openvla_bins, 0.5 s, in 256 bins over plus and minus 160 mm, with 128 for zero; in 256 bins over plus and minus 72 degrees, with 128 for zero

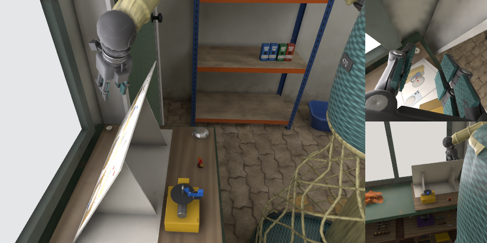R -214 -100 754, -29 45 84, 79 -39 48, 44. Camera 580, 0 -79 -61

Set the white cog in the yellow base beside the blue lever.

112 161 166 128 128 128 100
